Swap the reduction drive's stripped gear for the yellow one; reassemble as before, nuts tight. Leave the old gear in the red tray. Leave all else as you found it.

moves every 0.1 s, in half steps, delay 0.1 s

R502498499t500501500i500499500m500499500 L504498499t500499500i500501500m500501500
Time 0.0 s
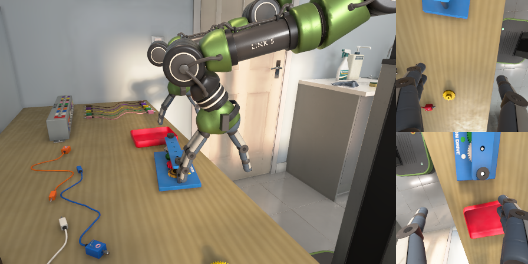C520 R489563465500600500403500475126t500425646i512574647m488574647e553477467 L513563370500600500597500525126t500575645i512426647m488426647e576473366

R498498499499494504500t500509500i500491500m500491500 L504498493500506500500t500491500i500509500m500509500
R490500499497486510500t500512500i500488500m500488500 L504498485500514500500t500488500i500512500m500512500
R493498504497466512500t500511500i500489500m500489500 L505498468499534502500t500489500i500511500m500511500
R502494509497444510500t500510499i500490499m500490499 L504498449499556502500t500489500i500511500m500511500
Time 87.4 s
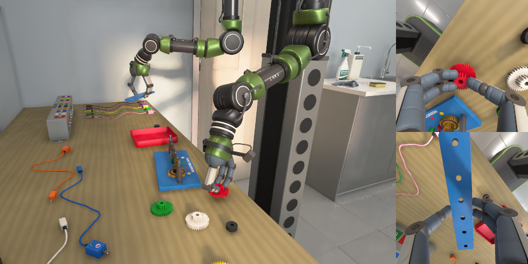C520 R437556542502600500596498471033t500474645i512525646m488525646e539497543 L517587389504600508449509415013t500515629i512485631m488485631e586496450

hold
hold
hold
hold
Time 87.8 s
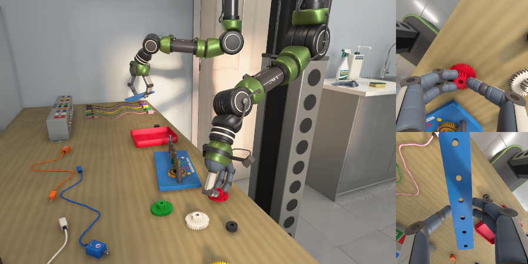C520 R437556542502600500596498471033t500474645i512525646m488525646e539497543 L517590389504600507449508415013t500515629i512485631m488485631e585496449

L503500499500498500500t500497499i500504498m500504498
L503496499t500499499i500501499m500501499
L503482499t500501500i500499500m500499500
L502460501t500502500i500498500m500498500
L501426503500502500500t500503500i500496500m500496500
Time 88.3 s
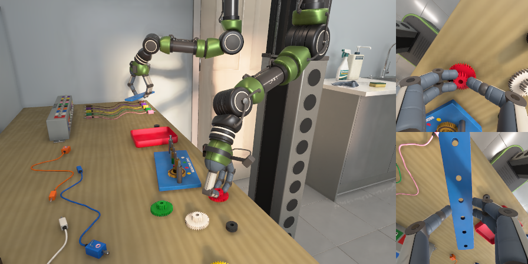C520 R437556542502600500596498471033t500474645i512525646m488525646e539497543 L517589389504600506449508414015t500516629i512484631m488484631e586496450

L494398508500504500500t500503500
L471392524502514501500m500498500
L443408546502524501500
L413440570503536499500t500501500
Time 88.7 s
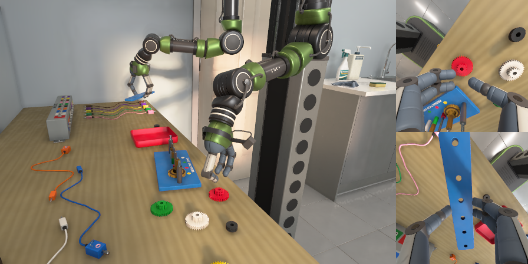C520 R437556542502600500596498471033t500474645i512525646m488525646e539497543 L516577390504600506448507415021t500519629i512481631m488481631e589495452

L392468585501544498500
L388488589501546498500
L394498585502544501500
L416500571502536501500
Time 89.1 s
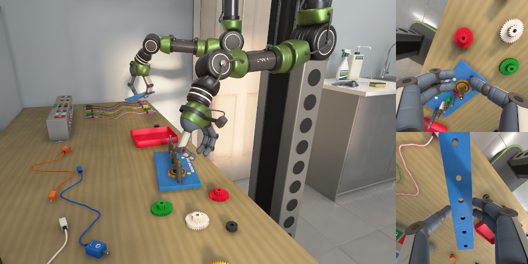C520 R437556542502600500596498471033t500474645i512525646m488525646e539497543 L501569401506600505431508428022t500520629i512481631m488481631e587496447

L438500553502526501500
L465500532
L483498517502508501500
hold
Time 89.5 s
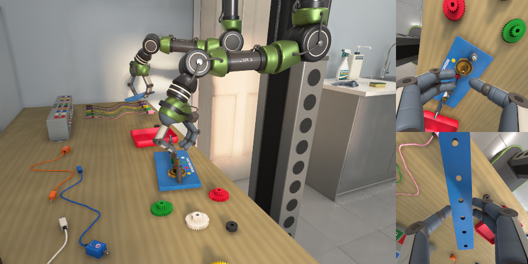C520 R437556542502600500596498471033t500474645i512525646m488525646e540497543 L489569411507600505420509441022t500520629i512481631m488481631e581497443

hold
hold
hold
L501514498
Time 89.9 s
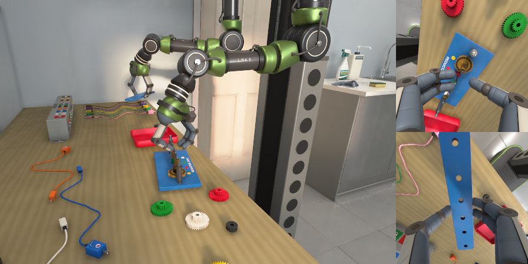C520 R437556542502600500596498471033t500474645i512525646m488525646e540497543 L489569411507600505419509442022t500520629i512481631m488481631e581497443

L501530498
L501552498
L500564500
L502560501
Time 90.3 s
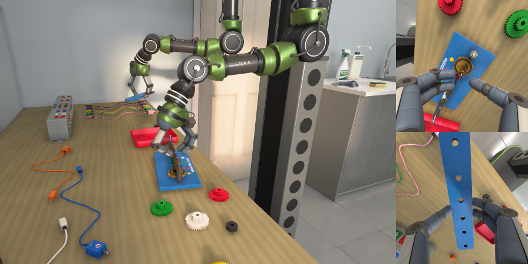C520 R437556542502600500596498471033t500474645i512525646m488525646e540497543 L489574411507600505419509442022t500520629i512481631m488481631e580497442

L502550501
L502530501
hold
hold
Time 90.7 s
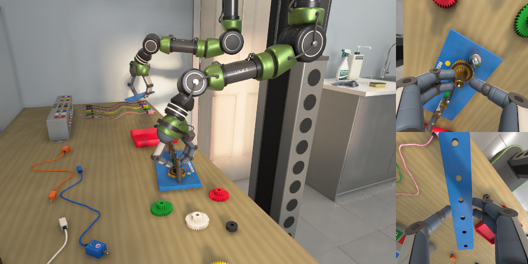C520 R437556542502600500596498471033t500474645i512525646m488525646e540497543 L489582411507600505419509442022t500520629i512481631m488481631e578497442

hold
hold
Lt500495500i500505500m500505500
hold
Lt500495500i500505500m500505500
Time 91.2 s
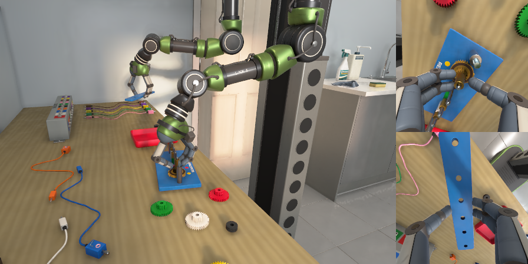C520 R437556542502600500596498471033t500474645i512525646m488525646e540497543 L489582411507600505419509442016t500517629i512484631m488484631e577497442

Lt500495500i500505500m500505500
Lt500495500i500505500m500505500
Lt500495500i500505500m500505500
Lt500499500i500501500m500501500
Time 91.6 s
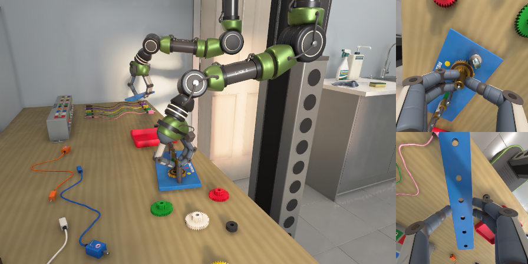C520 R437556542502600500596498471033t500474645i512525646m488525646e540497543 L489582411507600505419509442006t500512630i512489631m488489631e577497442

Lt500498498i500501498m500501498
Lt500496497i500503498m500503498
Li500503498m500503498
L502492501
L502476501
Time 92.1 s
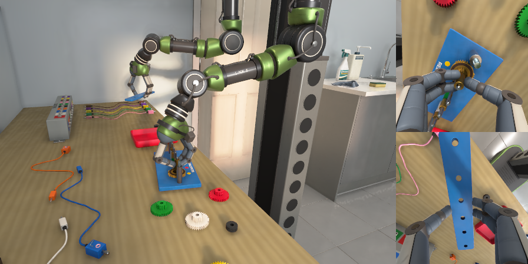C520 R437556542502600500596498471033t500474645i512525646m488525646e540497543 L489582411507600505419509442005t500511629i512489631m488489631e577497442

L502458501
L503444499m500503498
L501438503
L501434507500502500500
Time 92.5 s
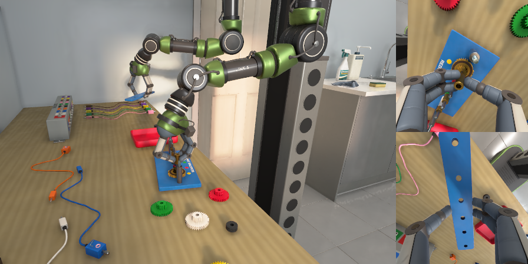C520 R437556542502600500596498471033t500474645i512525646m488525646e540497543 L489577411507600505419509442005t500511629i512489631m488489631e579497442

L497446525500508500500
L492464545500514500500
L491492553500516500500
L492516545500514500500
